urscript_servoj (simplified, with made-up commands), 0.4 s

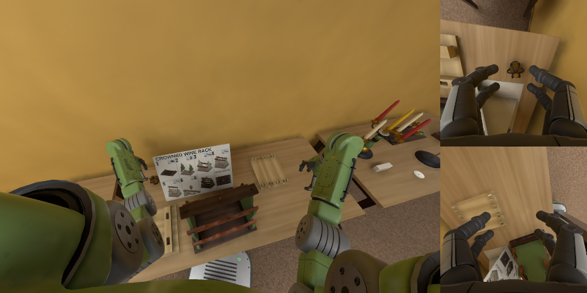R joints 20 -16 81 47 123 145 -83, 474 -340 278, 0 0 -100, -100 -10 0, 77, tips 19 -46 146, 18 47 147, -18 46 147, -18 -46 146. L joints 43 8 34 55 139 120 -55, 425 521 139, 0 0 -100, 87 49 0, 51, tips 18 33 147, 18 -34 147, -18 -34 147, -18 34 147. Torso joints 818. Base. Camera 107 13 908, 61 10 -79, 17 -99 0
right: servoj([0.3517, -0.2825, 1.4102, 0.8120, 2.1386, 2.5265, -1.4516])
right: rq_move(99)
right: set_thumb([0.019, -0.046, 0.146])
right: set_index([0.018, 0.047, 0.147])
right: set_middle([-0.018, 0.046, 0.147])
right: set_ring([-0.018, -0.046, 0.146])
left: servoj([0.7575, 0.1393, 0.6007, 0.9590, 2.4321, 2.0950, -0.9609])
left: rq_move(151)
left: set_thumb([0.018, 0.033, 0.147])
left: set_index([0.018, -0.034, 0.147])
left: set_middle([-0.018, -0.034, 0.147])
left: set_ring([-0.018, 0.034, 0.147])
set_torso([0.818])
set_base([0.000, 0.000, 0.0000])

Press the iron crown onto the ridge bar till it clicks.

right: servoj([0.3513, -0.2800, 1.4082, 0.8106, 2.1391, 2.5259, -1.4507])
right: rq_move(98)
right: set_thumb([0.019, -0.047, 0.146])
right: set_index([0.018, 0.046, 0.147])
right: set_ring([-0.018, -0.047, 0.146])
left: servoj([0.7338, 0.1919, 0.4942, 0.9193, 2.5391, 1.9746, -0.8527])
left: set_thumb([0.018, 0.034, 0.147])
left: set_index([0.018, -0.035, 0.147])
left: set_middle([-0.018, -0.035, 0.147])
left: set_ring([-0.018, 0.035, 0.147])
